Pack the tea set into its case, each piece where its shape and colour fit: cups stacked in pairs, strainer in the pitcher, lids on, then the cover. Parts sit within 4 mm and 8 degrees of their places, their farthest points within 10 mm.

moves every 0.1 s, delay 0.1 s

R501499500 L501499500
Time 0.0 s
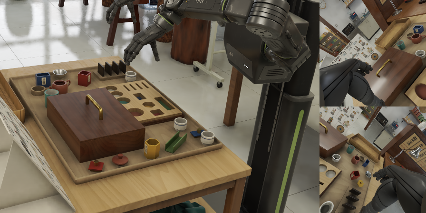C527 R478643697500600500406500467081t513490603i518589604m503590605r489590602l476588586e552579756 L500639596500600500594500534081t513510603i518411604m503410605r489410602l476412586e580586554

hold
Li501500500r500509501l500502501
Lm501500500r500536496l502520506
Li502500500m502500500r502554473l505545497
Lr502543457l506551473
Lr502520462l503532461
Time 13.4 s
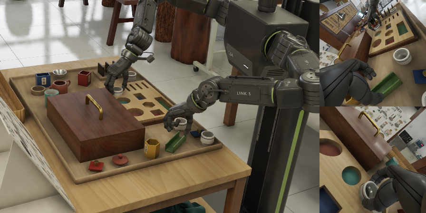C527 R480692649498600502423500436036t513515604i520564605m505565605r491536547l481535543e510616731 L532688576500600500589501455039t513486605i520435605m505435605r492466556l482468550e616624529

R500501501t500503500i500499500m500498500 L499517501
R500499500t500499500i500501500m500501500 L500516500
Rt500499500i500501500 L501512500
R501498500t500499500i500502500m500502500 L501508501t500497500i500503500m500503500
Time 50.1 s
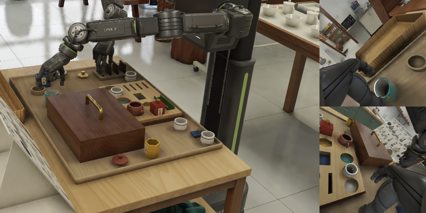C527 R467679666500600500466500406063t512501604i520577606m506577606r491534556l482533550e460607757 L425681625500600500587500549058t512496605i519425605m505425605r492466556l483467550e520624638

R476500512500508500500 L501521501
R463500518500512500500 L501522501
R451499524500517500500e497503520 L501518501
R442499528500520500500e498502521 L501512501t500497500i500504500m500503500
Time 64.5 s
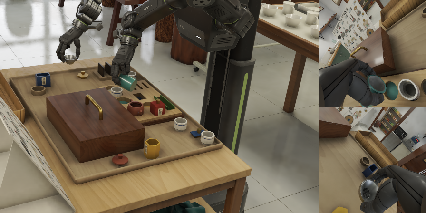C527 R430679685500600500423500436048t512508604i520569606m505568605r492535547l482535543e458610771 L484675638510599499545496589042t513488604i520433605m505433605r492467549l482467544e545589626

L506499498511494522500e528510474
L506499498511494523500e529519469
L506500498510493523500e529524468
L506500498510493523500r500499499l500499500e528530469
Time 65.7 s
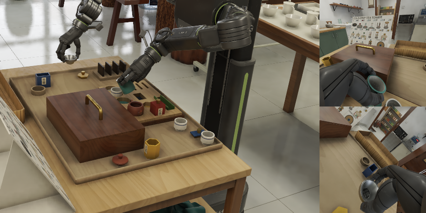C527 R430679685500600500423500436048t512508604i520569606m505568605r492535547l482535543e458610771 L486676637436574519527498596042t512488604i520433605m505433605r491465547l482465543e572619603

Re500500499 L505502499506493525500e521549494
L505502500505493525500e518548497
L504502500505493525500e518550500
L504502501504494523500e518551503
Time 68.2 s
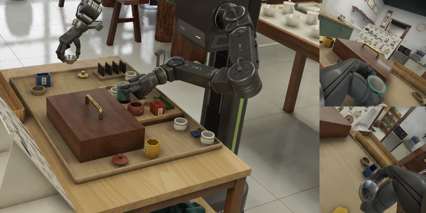C527 R430679685500600500423500436048t512508604i520569606m505568605r492535547l482535543e458610771 L487682637407534514515500599042t512488604i520433605m505433605r491465547l482465543e587656607

L502506500e506512505
L501506501e503509504
hold
hold
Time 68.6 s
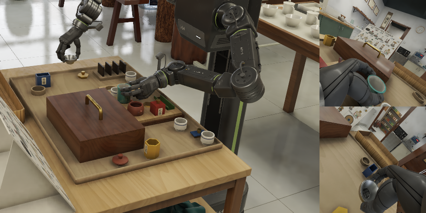C527 R430679685500600500423500436048t512508604i520569606m505568605r492535547l482535543e458610771 L487685636406533514515500599042t512488604i520433605m505433605r491465547l482465543e588660608

hold
hold
L501504501
L501508501e502508504
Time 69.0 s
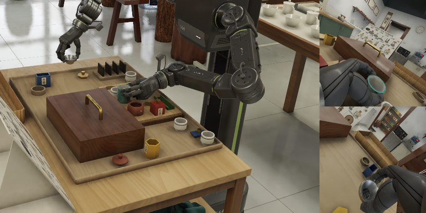C527 R430679685500600500423500436048t512508604i520569606m505568605r492535547l482535543e458610771 L487685636406533514515500599042t512488604i520433605m505433605r491465547l482465543e588660608

L501510501e503510505
L500508500t501484497i500509499m500509498r500499500e504511505
Lt500494500i500503500m500503500e503508504
L501501500t500501500i500499500m500499500r500501500
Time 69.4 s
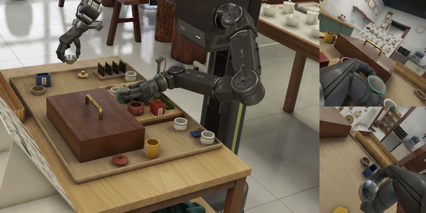C527 R430679685500600500423500436048t512508604i520569606m505568605r492535547l482535543e458610771 L487688636406533514515500599043t512488604i520433605m506433606r492464548l482465543e590663610

L501499501t500501500i500498500m500499500r500501500
Lt500501500i500498500m500498500
Lt500502500i500498500m500498500
L501498501t500506500i500495500m500495500r500500501l500500501
L501495500t500504500i500496500m500496500r500502502l500501503e502503502
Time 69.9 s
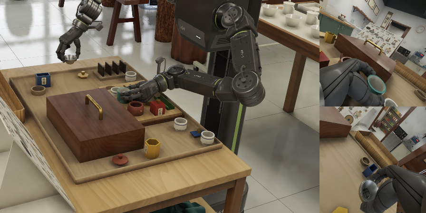C527 R430679685500600500423500436048t512508604i520569606m505568605r492535547l482535543e458610771 L487688636406533514515500599050t512492605i520429605m506429606r492465548l482465543e590663610

R501498500 L501490500i500499500m500498500r500501505e503503502
R505494497 L501482500r500500504l501502503e504502501
R510489492 L501475500t501500500r500500502l501501503e504500500
R521489483 L501472494499501498500r500500502l501501502e507495498
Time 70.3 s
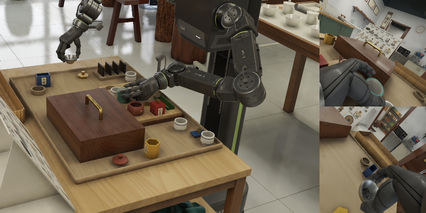C527 R431678684500600500423500436048t512508604i520569606m505568605r492535547l482535543e458609770 L487684636407533514515500599054t512494605i520428605m506427606r492466552l482467547e591664610

R531491473 L500473486499503495500e510487495
R541495464 L500472471497507489500r500500502l500500502
R548498457e505494456 L500470458496510484500
R553499454e508495450 L500473449495512481500
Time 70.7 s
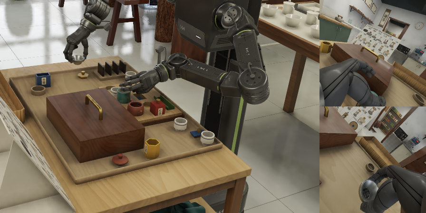C527 R443676674500600500423500436048t512508604i520569606m505568605r492535547l482535543e459607761 L487676629411542518520501598054t513494605i520428605m506427606r492467554l482467550e596656607

R554499452e511496447 L501480446494512480500t500497500i500502500m500503500r500499501
R555499452e514499446 L501487445493513480500t500492500i500508500m500509500
R554499453e516501447 L500492444493513479500t500488500i500511500m500512500
R554500453e520502446 L500494444492513480500t500489500i500512500m500512500
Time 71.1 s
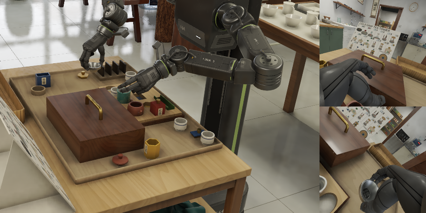C527 R460676659500600500423500436048t512508604i520569606m505568605r492535547l482535543e464606744 L488671611427563526534501594040t513488605i520435606m506435606r492466555l482467550e602642605

R554499453e523504446 L499495445491513480500t500491500i500506500m500506500
R553500454 L500496446490513480500t500497500i500504500m500504500
R550499457e522517454 L499496446489513481500t500501500m500502499
R542499464e518524462 L499497447488513481500t500495498i500505499m500504498r500500499l500500499
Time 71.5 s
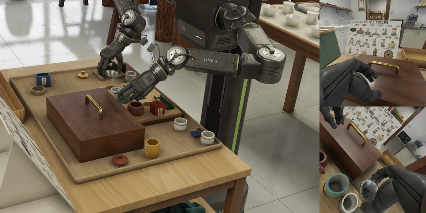C527 R478676644500600501423500436048t512508604i520569606m505568605r492535547l482535543e472607727 L489671593446579529547500588026t513481605i520442606m506442606r492466555l482467550e600638603

R533500473e512527473 L499497447487513481500t500498500i500501500m500500499r500501500l501500500
R521501483e508522482 L499497448487514481500m500499500l501500500
R512503492e503520490 L499497448486514482500i500498500r500500501l500500501
R505506497e500518495 L499500448485513483500
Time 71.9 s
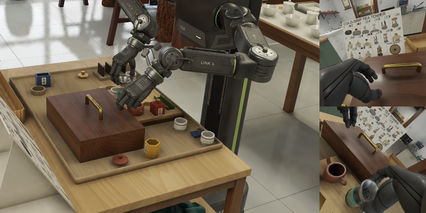C527 R486677637500600500423500436048t512508604i520569606m505568605r492535547l482535543e475615720 L490671575468592524560500580023t513479605i520443605m506443605r492467556l483467550e591637602

R502509500e498518498 L499505448484513483500
R501508501 L499516448484513484500
L499527449484513484500
L500537454484511486500
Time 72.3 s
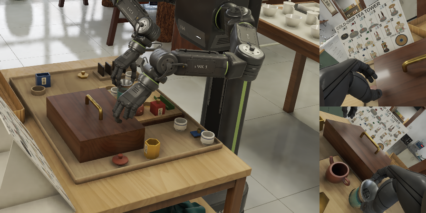C527 R487679636500600500423500436048t512508604i520569606m505568605r492535547l482535543e474619720 L490675558488599512571499570024t513479605i520442605m506442605r492466556l482467551e579637602

R500500502 L500540462486509489500
L501535476490506492500
L501527488
L501516496
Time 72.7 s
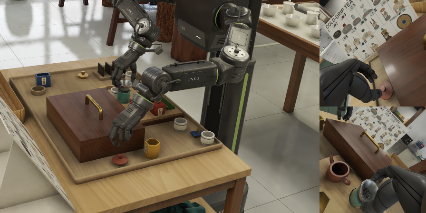C527 R487680636500600500423500436048t512508604i520569606m505568605r492535547l482535543e474619720 L491686547500600502577499564024t513479605i520442605m506442605r492466556l482467551e571640604

hold
hold
L500500502499500500500
hold
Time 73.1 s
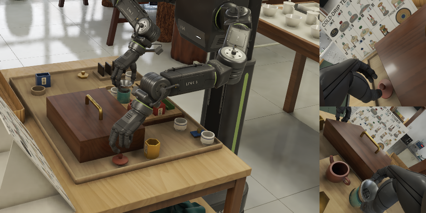C527 R487679636500600500423500436048t512508604i520569606m505568605r492535547l482535543e474619720 L491688546500600501577499564024t513479605i520442605m506442605r492466556l482467551e570641604

hold
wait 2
R500499502 L501498503
hold
hold
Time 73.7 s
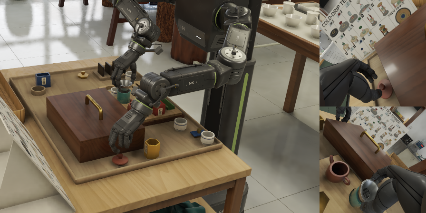C527 R487679636500600500423500436048t512508604i520569606m505568605r492535547l482535543e474619720 L491688547500600500577500564024t513479605i520442605m506442605r492466556l482467551e570641604

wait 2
R499499502
R498501502e498509501
R498506502e498515500
R499511502e498519500
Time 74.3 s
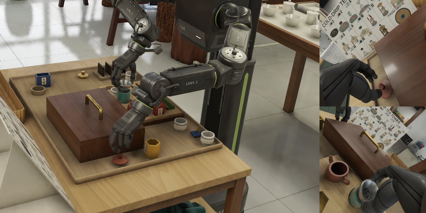C527 R486680637500600500423500436048t512508604i520569606m505568605r492535547l482535543e474621721 L491688547500600500577500564024t513479605i520442605m506442605r492466556l482467551e570641604

R500513502e499518499
R501510501e499517500
hold
hold
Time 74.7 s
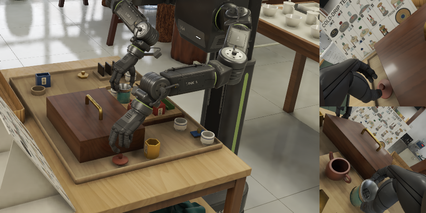C527 R486684637500600500423500436048t512508604i520569606m505568605r492535547l482535543e473626721 L491688547500600500577500564024t513479605i520442605m506442605r492466556l482467551e570641604

hold
hold
R500501502 L500506502
R500503502t499507500i500497500m500497500r500501500 L499513502
Rt500502500i500499500m500499500 L499518502
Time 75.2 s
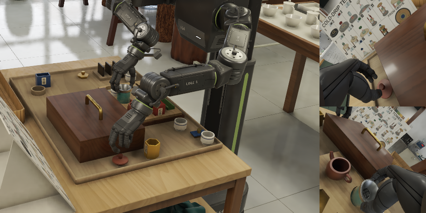C527 R486684637500600500423500436048t512508604i520569606m505568605r492535547l482535543e473627721 L491689547500600500577500564024t513479605i520442605m506442605r492466556l482467551e570642604

R500501501t500499500i500501500m500501500r500499500 L500517502
Rt501499500r500499500 L501512502
R501498501t500498500i500502500m500502500 L501508501t500496500i500502500m500502500
R501493501t500498500i500503500m500503500 L501505501t500494500i500504500m500504500
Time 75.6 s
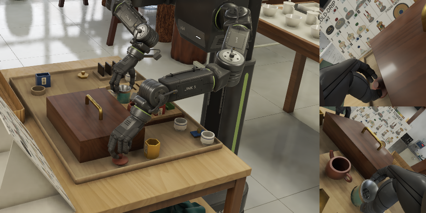C527 R486685637500600500423500436051t512506605i520570606m505570605r492535547l482535543e473627721 L490695547500600500577500564024t513479605i520442605m506442605r492466556l482467551e569644605

R499487502t500496500i500505500m500505500r500500501l500499501 Li500504500
R494482504500501500500t500497500l500500502 L501501502t500495500i500504500m500504500
R486480507t500499500r500499505l500499503 Lt500495500i500504500m500504500
R473484512500503500500r500499504l501498503e491483515 Li500505500m500504500
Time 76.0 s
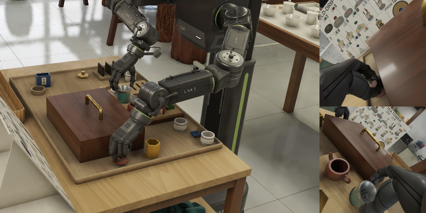C527 R485681637500600500423500437059t512503605i520575606m505575605r492535548l482535544e472625722 L490696547500600500577500564013t513472605i520447605m506447605r492466556l482467551e569645605

R460491517500504500500l501499504e490476518 Lt500499499i500505500m500504500
R448496522500505500500r500500502l500500503e488475523 Lt500497499i500501500m499500500
R441498525500506500500e486485526 Lt500492497i499502499m500501499r500500498l500500498
R437499526500506500500r500500502l500500501e485494528 Lt501489497i499503499m500502499l501500498
